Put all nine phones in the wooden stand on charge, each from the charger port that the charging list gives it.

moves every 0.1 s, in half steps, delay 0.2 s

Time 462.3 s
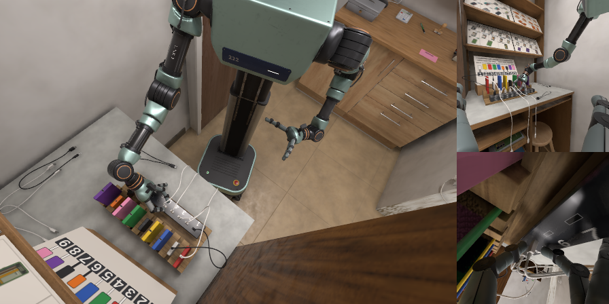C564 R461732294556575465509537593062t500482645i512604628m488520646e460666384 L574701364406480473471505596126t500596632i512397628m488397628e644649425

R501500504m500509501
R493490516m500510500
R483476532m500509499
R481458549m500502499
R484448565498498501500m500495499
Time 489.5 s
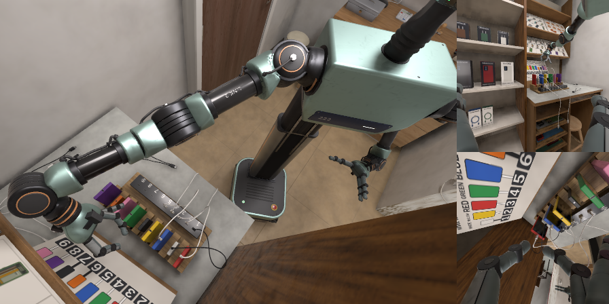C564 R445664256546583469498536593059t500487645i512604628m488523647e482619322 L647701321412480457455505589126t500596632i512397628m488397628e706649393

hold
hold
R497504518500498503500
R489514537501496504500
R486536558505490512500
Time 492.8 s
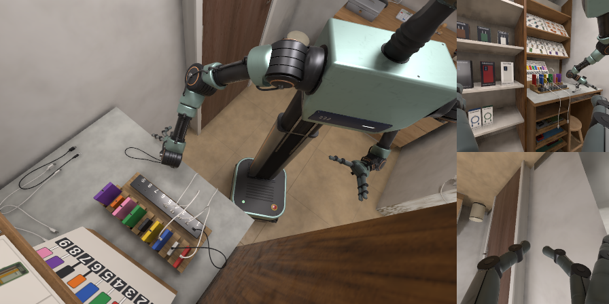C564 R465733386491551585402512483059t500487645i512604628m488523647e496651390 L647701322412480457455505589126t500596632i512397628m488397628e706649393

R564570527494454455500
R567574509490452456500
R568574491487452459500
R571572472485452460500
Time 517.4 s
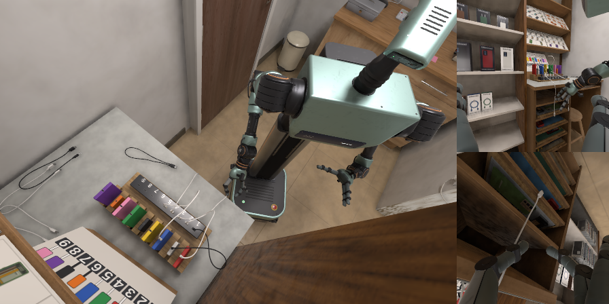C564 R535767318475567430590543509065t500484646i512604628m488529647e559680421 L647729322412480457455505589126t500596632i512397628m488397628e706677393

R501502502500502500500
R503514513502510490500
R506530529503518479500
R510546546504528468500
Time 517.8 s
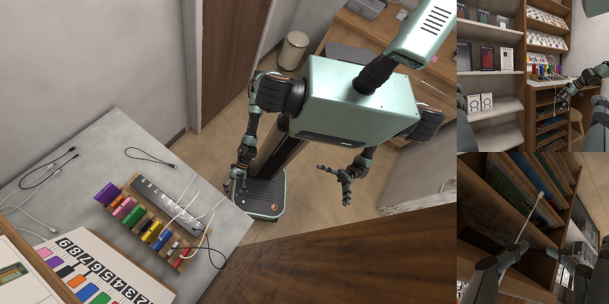C564 R535767318474567430590543508065t500484646i512604628m488529647e560679421 L647729322412480457455505589126t500596632i512397628m488397628e706677393

R515558558508538460500
R517564564511544457500
R517562567511546457500
R515560565512544461500
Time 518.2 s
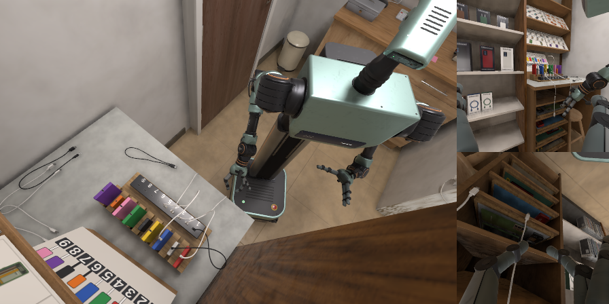C564 R538778329477577440597518486065t500484646i512604628m488529647e560679421 L647729322412480457455505589126t500596632i512397628m488397628e706677393

R514558564512544464500
R511544548508536472500
R508528532507524481500
R503514516505512491500
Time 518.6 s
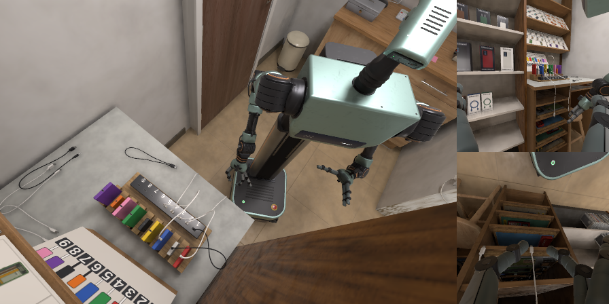C564 R541790342482586452590495457065t500484646i512604628m488529647e560679421 L647729322412480457455505589126t500596632i512397628m488397628e706677393

R501504504
hold
hold
B501500499
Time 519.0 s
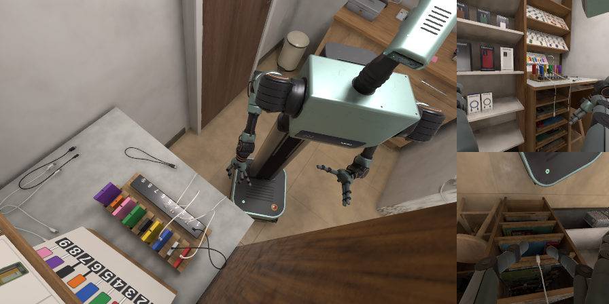C564 R543794347484589457584489447065t500484646i512604628m488529647e559680420 L647729322412480457455505589126t500596632i512397628m488397628e706677393

B507496489
R499500498 B519490472
B529485456
B533483450
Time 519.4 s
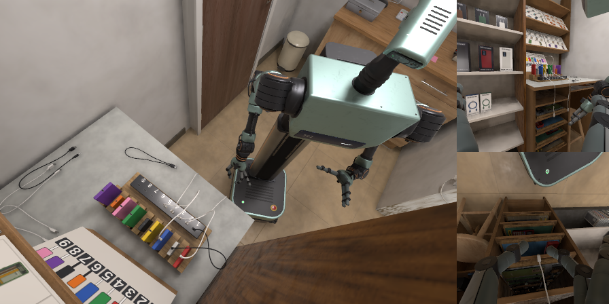C564 R541794347483588457583489445065t500484646i512604628m488529647e559680420 L646729320411479459457505590126t500596632i512397628m488397628e705677391

B531484454
B522488467
hold
hold
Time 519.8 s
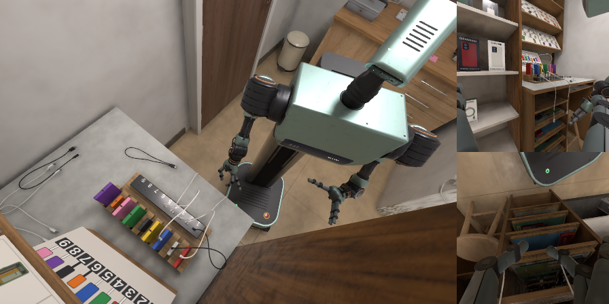C564 R529795344478589460575489434065t500484646i512604628m488529647e558680415 L628729301406480472470504595126t500596632i512397628m488397628e699677366

hold
hold
hold
hold
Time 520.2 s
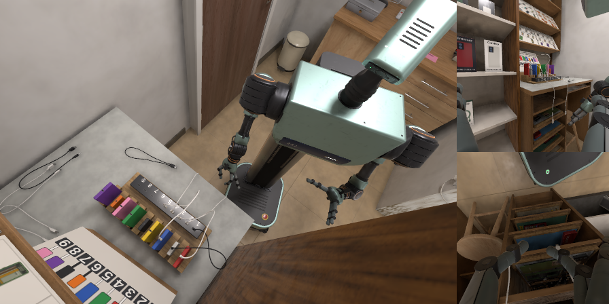C564 R528794346477589460574489433065t500484646i512604628m488529647e557680415 L627729303406480473471505596126t500596632i512397628m488397628e697677362

hold
hold
hold
hold
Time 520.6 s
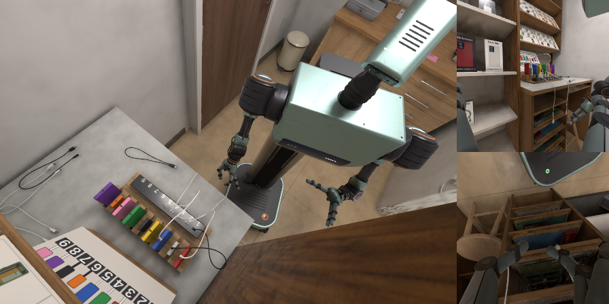C564 R528794345477589460574489433065t500484646i512604628m488529647e557680414 L627729302406480473471505596126t500596632i512397628m488397628e697677362

R500502500498512491500
R501506502494528484500
R503510503492540475500
R507512505489550468500
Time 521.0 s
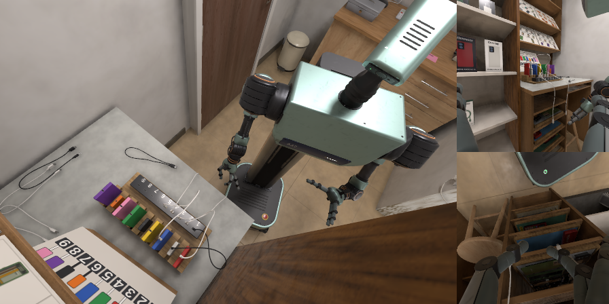C564 R529795345478589460569485429065t500484646i512604628m488529647e557680415 L627729302406480473471505596126t500596632i512397628m488397628e697677362

R507512505489556465500
R505510503491558464500
R504510502491558464500
R504510502492558465500
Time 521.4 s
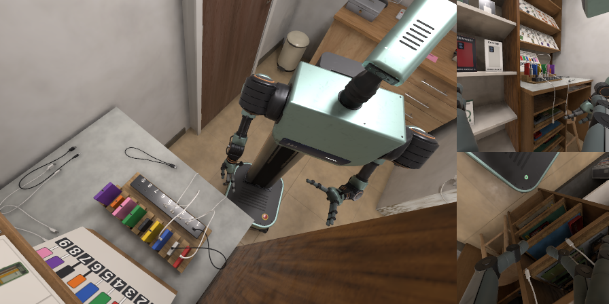C564 R530797346483590461537469413065t500484646i512604628m488529647e555681414 L627729302406480473471505596126t500596632i512397628m488397628e697677362

R504510499493558464500
R503508497493558464500
R502506496493560464500
R502506496495558465500
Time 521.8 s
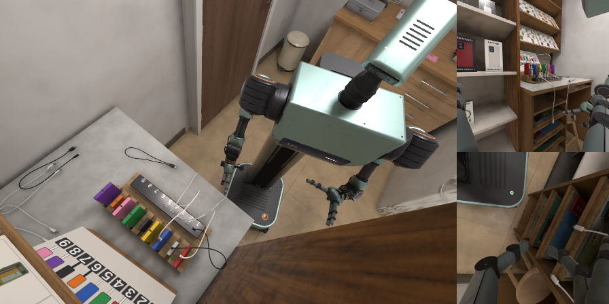C564 R531799347490591461487460409065t500484646i512604628m488529647e552682414 L627729302406480473471505596126t500596632i512397628m488397628e697677362

R502506493495558465500
R501506492495560463500
R500504490496558464500
R500504490496558464500
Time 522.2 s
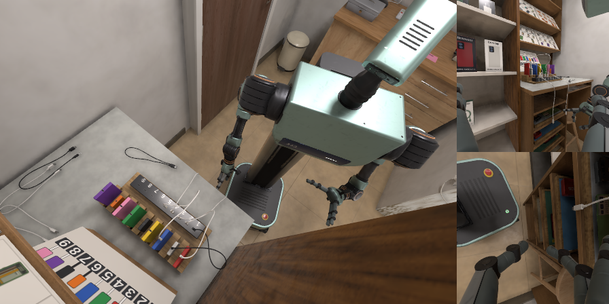C564 R532801346497591459439466429065t500484646i512604628m488529647e549683414 L627729302406480473471505596126t500596632i512397628m488397628e697677362

R500504490498560463500
R498502488498558463500
R498502486498556463500
R497502487498558463500
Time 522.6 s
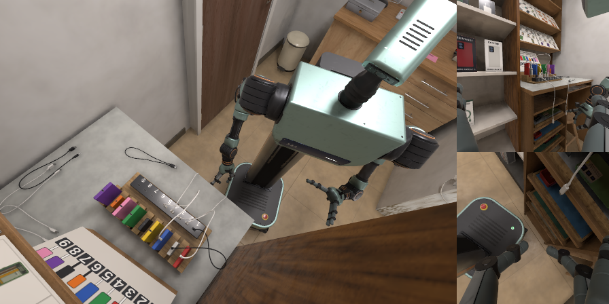C564 R532802343504590456405490471065t500484646i512604628m488529647e546685413 L627729302406480473471505596126t500596632i512397628m488397628e697677362

R495500488499558462500
R496500485501556463500
R497500487502556462500
R497500490501556460500
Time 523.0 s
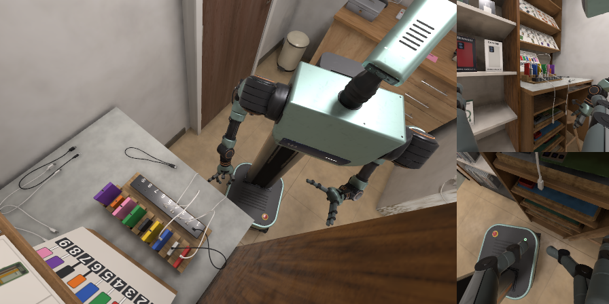C564 R532802341509587452403518515065t500484646i512604628m488529647e543686411 L627729302406480473471505596126t500596632i512397628m488397628e697677362

R495500491502556459500
R496500493504556461500
R498500494505556459500
R496500495505554459500
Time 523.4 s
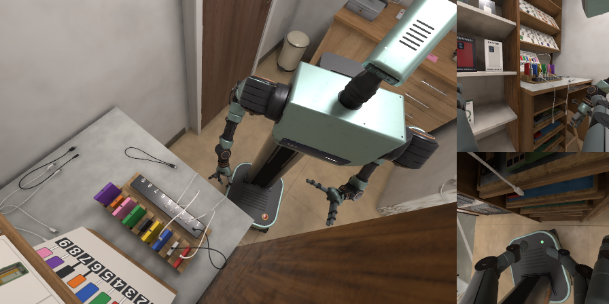C564 R531802338514585448427544553065t500484646i512604628m488529647e540687410 L627729302406480473471505596126t500596632i512397628m488397628e697677362

R495500497504556458500
R494500499505556456500
R494500499507554458500
R493502498508552460500
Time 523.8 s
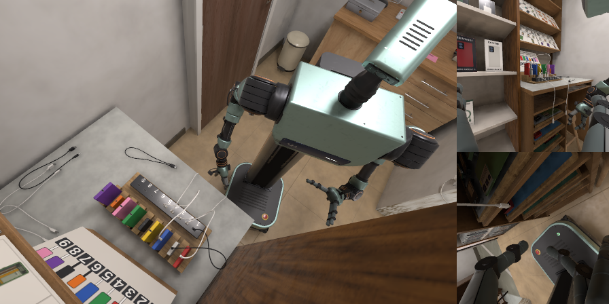C564 R530802338517581444472558577065t500484646i512604628m488529647e538688409 L627729302406480473471505596126t500596632i512397628m488397628e697677362

R491502495508554457500
R487500490508554457500
R479500481508554457500
R471502465508550460500
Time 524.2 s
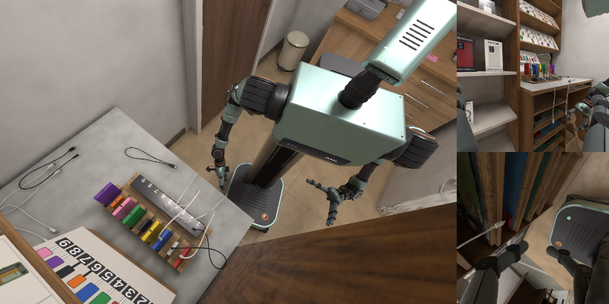C564 R529803337520579441524554581065t500484646i512604628m488529647e536689408 L627729302406480473471505596126t500596632i512397628m488397628e697677362

R463504440506538469500
R459504420503526479500
R467504429502512490500
R478502448
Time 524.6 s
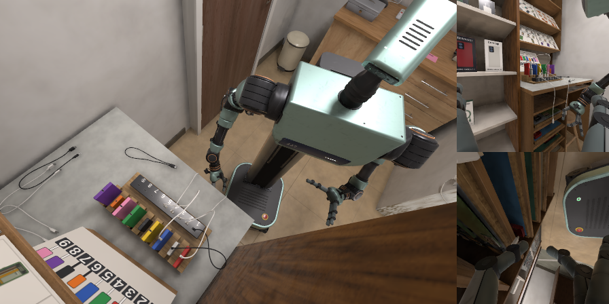C564 R522803327521576438562539568065t500484646i512604628m488529647e531692404 L627729302406480473471505596126t500596632i512397628m488397628e697677362

R490500475
hold
R500500500500502500500
hold
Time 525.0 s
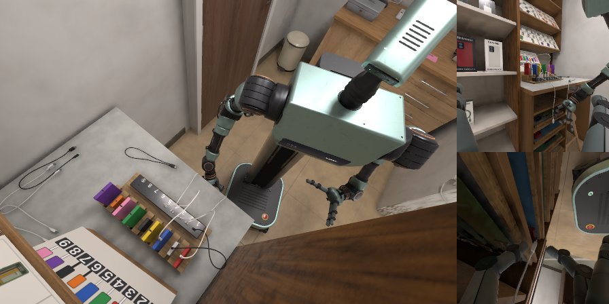C564 R518804318521576438565537567065t500484646i512604628m488529647e528696397 L627729302406480473471505596126t500596632i512397628m488397628e697677362

Rt500507500m500492500
hold
hold
Rt500502500
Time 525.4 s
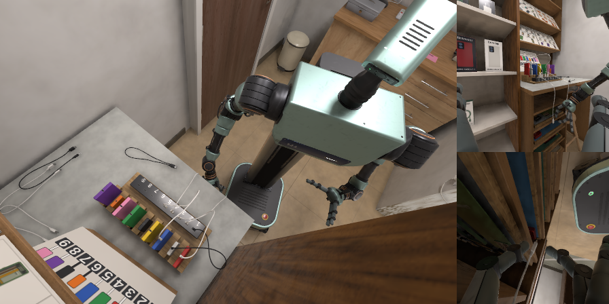C564 R518804318520576438565537566060t500488646i512604628m488526647e529696396 L627729302406480473471505596126t500596632i512397628m488397628e697677362

hold
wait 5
R508508491500500497500
R516516482502502496500
R515514477
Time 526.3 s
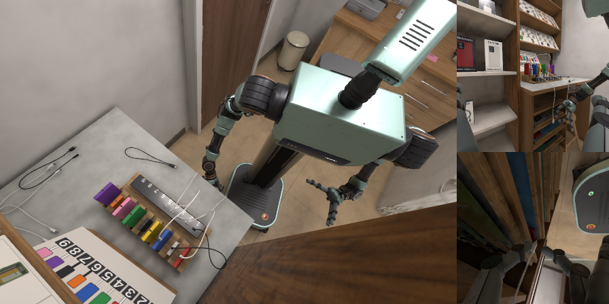C564 R518804318520576438565537566055t500491646i512604628m488521647e529696397 L627729302406480473471505596126t500596632i512397628m488397628e697677362

R511508478
R508504478
R507504481
R505502488
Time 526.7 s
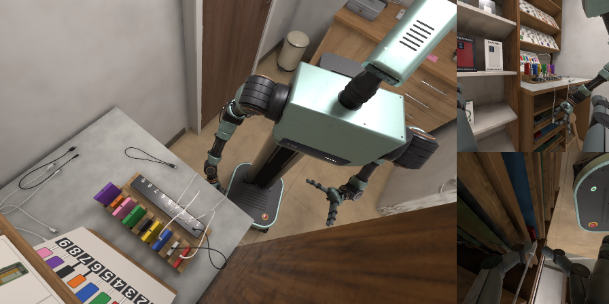C564 R521807313521576438567535566055t500491646i512604628m488521647e531699392 L627729302406480473471505596126t500596632i512397628m488397628e697677362

hold
hold
hold
Rm500488499
hold
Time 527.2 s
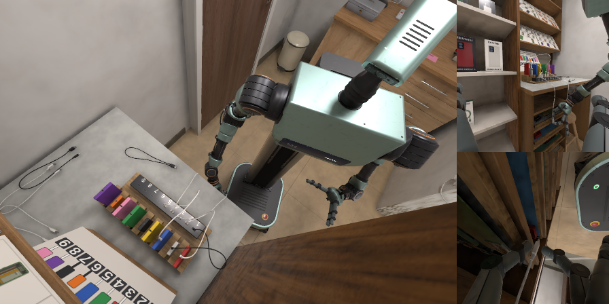C564 R522807311521576438566535566055t500491646i512604628m488521647e532700390 L627729302406480473471505596126t500596632i512397628m488397628e697677362

Rm500487498
Rm500491498
Rm500491498
Rm500488497
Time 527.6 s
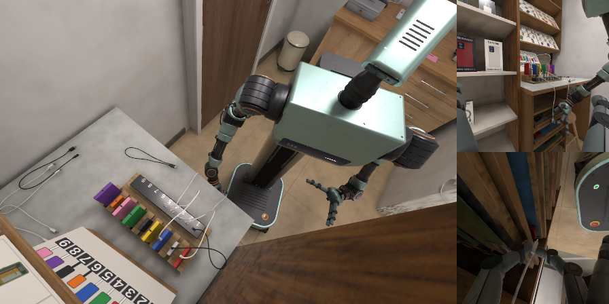C564 R522807311521576438566535566049t500491646i512604628m488510646e532700390 L627729302406480473471505596126t500596632i512397628m488397628e697677362

Rt500503498m500486495
Rt500506496m500485493
R499500498t500509494m500485492
Rt500512493m500487492
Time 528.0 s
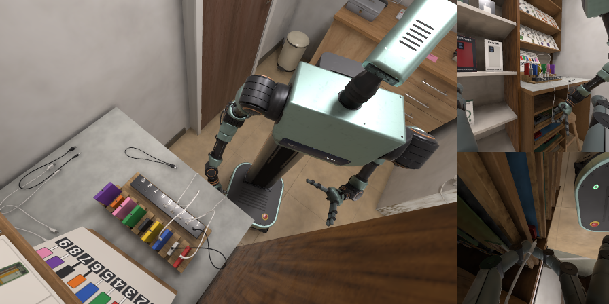C564 R522807311521576438566535566048t500489646i512604628m488505646e532700390 L627729302406480473471505596126t500596632i512397628m488397628e697677362

hold
hold
Rt500502501m500493495
Rt500505501m500487492
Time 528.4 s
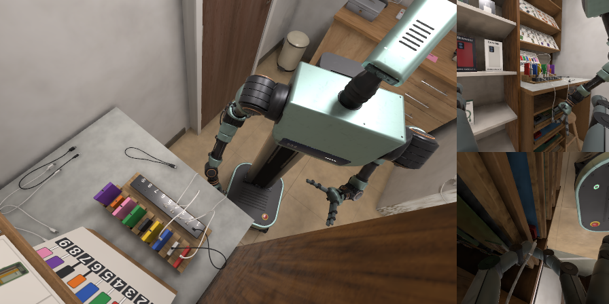C564 R522807311521576438566536566047t500490644i512604628m488505645e532700390 L627729302406480473471505596126t500596632i512397628m488397628e697677362

Rt500509500
Rt500513496m500488493
Rt500516492
Rt500513493m500488493
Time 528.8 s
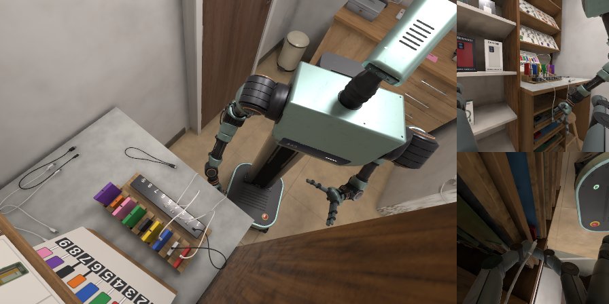C564 R522807311521576438566536566047t500490647i512604628m488505644e532700390 L627729302406480473471505596126t500596632i512397628m488397628e697677362

Rt500510494
hold
hold
hold
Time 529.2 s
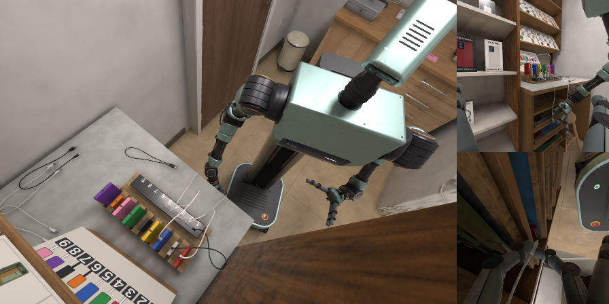C564 R522807310521576438566536566046t500492645i512604628m488507644e532700390 L627729302406480473471505596126t500596632i512397628m488397628e697677362

R510490515
R520478530
R525466539
R520460543
R510450546
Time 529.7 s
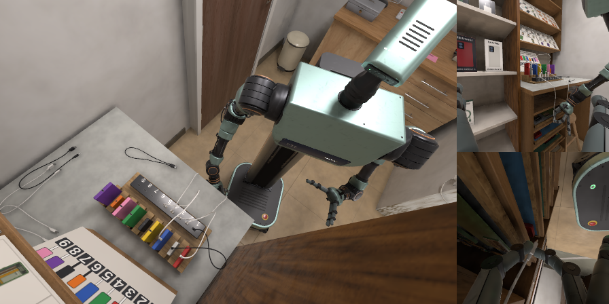C564 R524805314521576438566535566046t500492645i512604628m488507644e533698394 L627729302406480473471505596126t500596632i512397628m488397628e697677362

R504444549
R502448543
R500462528
R499480514
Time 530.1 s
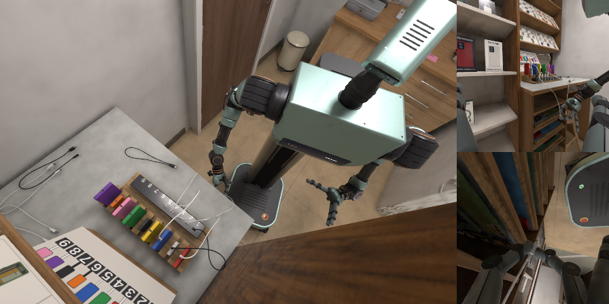C564 R527795324521576438566535566046t500492645i512604628m488507644e534689408 L627729302406480473471505596126t500596632i512397628m488397628e697677362

hold
hold
hold
hold
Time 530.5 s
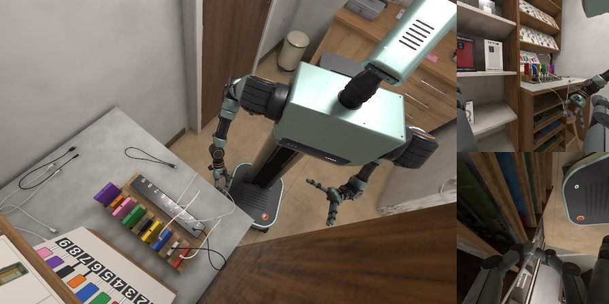C564 R527789329521576438566535566046t500492645i512604628m488507644e532685413 L627729302406480473471505596126t500596632i512397628m488397628e697677362

R500498500
R500492500e500492500 L499492498e500492500
R499478498e500478500 L499478498e500478500
R499464498e500464500 L500462500e500464500
R500452500e500454503 L500452500e504454502
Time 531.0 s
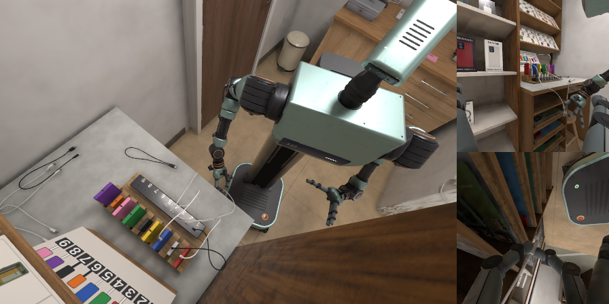C564 R527789328521576438566535566046t500492645i512604628m488507644e532684413 L627729302406480473471505596126t500596632i512397628m488397628e697676362

R500446500e498450507 L500446497e507450502
R499450498e500454503 L500452497e504454499
R500456497e500458500 L500456500e500458500
R502460499e502460499 L499458498e498458501
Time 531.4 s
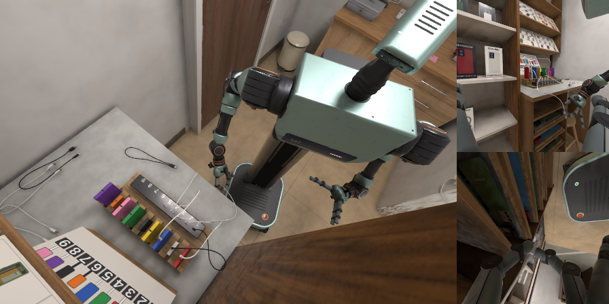C564 R527779329521576438566535566046t500492645i512604628m488507644e532675414 L627718302406480473471505596126t500596632i512397628m488397628e698667362

R500460500e502460499 L499460498e500460500
R499458498e500458500 L499458498e500458500
R499458498e500458500 L500458500e500458500
R500462500e502462499 L500462500e497462500
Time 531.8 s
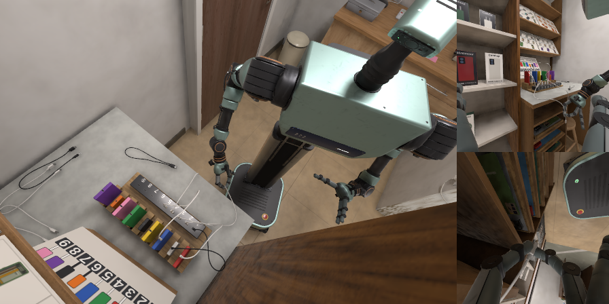C564 R527770328521576438566535566046t500492645i512604628m488507644e532666414 L627709302406480473471505596126t500596632i512397628m488397628e698657362

R500470500e505466493 L499472498e493470498
R500484497e505480493 L499484498e493482498
hold
R499500498 L500500497
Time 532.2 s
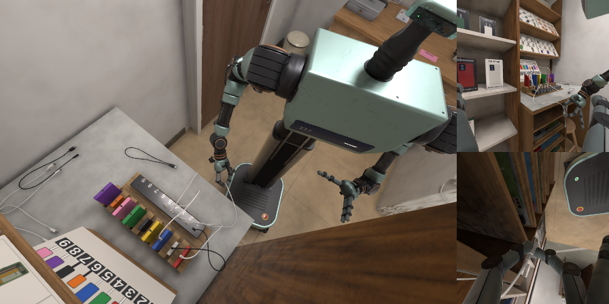C564 R527762329521576438566535566046t500492645i512604628m488507644e532657413 L627701302406480473471505596126t500596632i512397628m488397628e697649362

hold
hold
R507482518500496500500
R514466535503488500500
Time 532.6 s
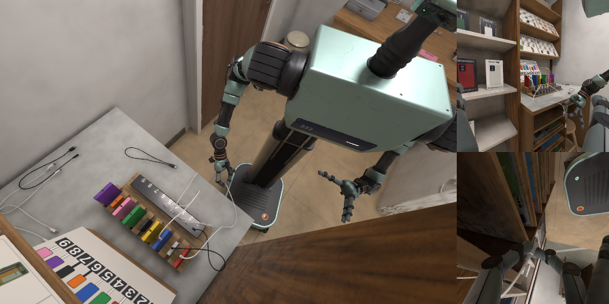C564 R527761328521576438566535566046t500492645i512604628m488507644e532656413 L627701302406480473471505596126t500596632i512397628m488397628e697649362

R515462553504468499500
R513464562506446498500
R503470557506436498500
R495472544503432497500
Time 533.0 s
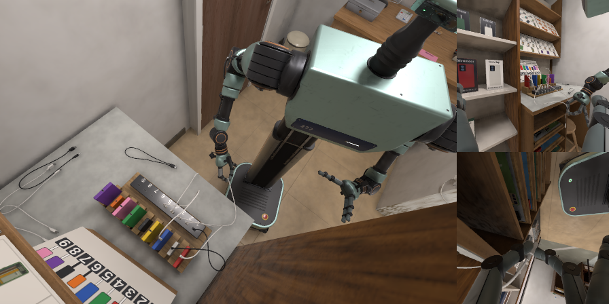C564 R530756336528577442558534574046t500492645i512604628m488507644e528650418 L627701302406480473471505596126t500596632i512397628m488397628e697648362

R487472531499432498500
R482466523493432498500
R483460514489434499500
R482454507486434499500
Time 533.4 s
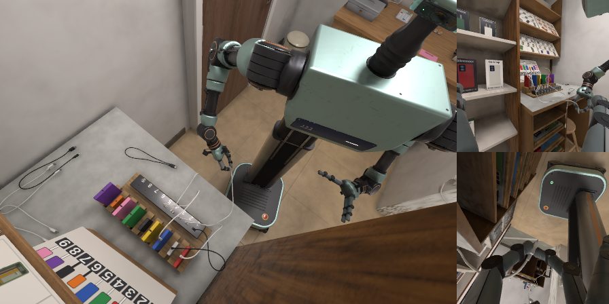C564 R530749347552578465515532593046t500492645i512604628m488507644e512644418 L627701302406480473471505596126t500596632i512397628m488397628e697648362

R481452503485436497500
R483450498481436495500
R485446494478434495500
R485444492478436495500
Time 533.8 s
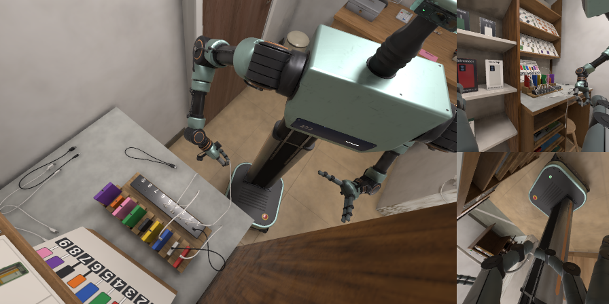C564 R526740350565575486470541586046t500492645i512604628m488507644e498640413 L627701302406480473471505596126t500596632i512397628m488397628e697648362

R485444492478438495500
R485442492476436494500
R484442493478436492500
R480440491478436492500
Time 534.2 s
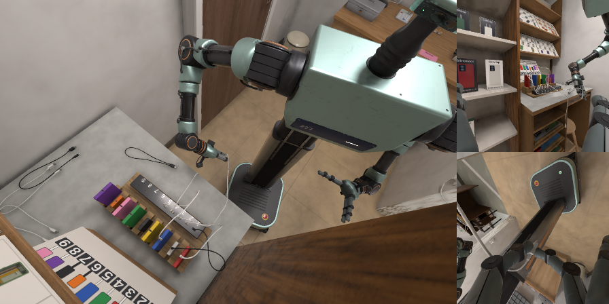C564 R523728349569572507436555554046t500492645i512604628m488507644e487636406 L627701302406480473471505596126t500596632i512397628m488397628e697648362

R475440489479438494500
R471438487481436495500
R461436481483436501500
R450432471485440507500
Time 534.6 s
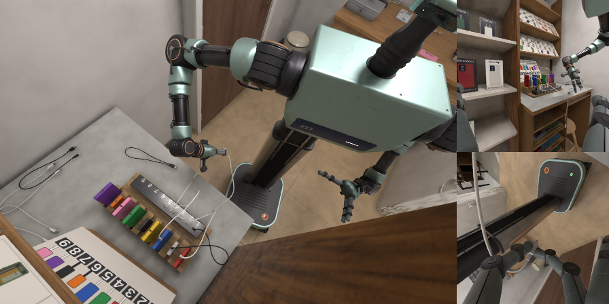C564 R518715348564572528424564509046t500492645i512604628m488507644e478632399 L627701302406480473471505596126t500596632i512397628m488397628e697648362

R438436460490454516500
R431444448494474524500
R432454440496500527500
R434460430497520531500
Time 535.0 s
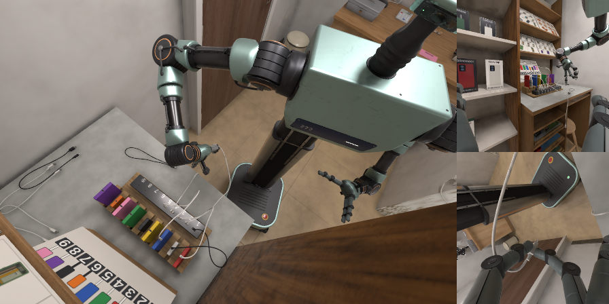C564 R506701342543579543425558469046t500492645i512604628m488507644e470627390 L627701302406480473471505596126t500596632i512397628m488397628e697648362

R442470424496542529500
R452480423495556525500
R457484424496564517500
R466488427495566509500
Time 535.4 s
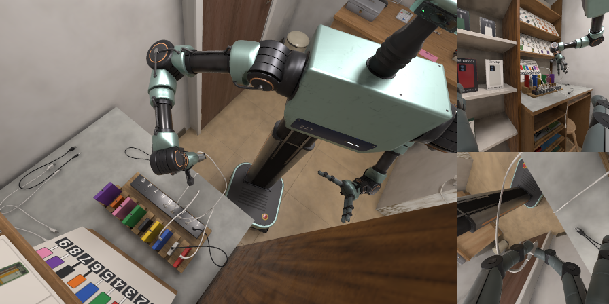C564 R491693327531588536411540479046t500492645i512604628m488507644e468628383 L627701302406480473471505596126t500596632i512397628m488397628e697648362

R468490430495568507500
R468490430497568503500
R468490433496568498500
R468490433495568494500
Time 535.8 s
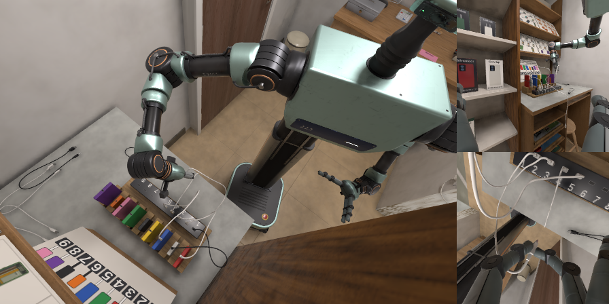C564 R483690310536592518408531524046t500492645i512604628m488507644e467631379 L627701302406480473471505596126t500596632i512397628m488397628e697648362

R463490434495566491500
R462490435497564490500
R458490436498566486500
R452490436499566483500
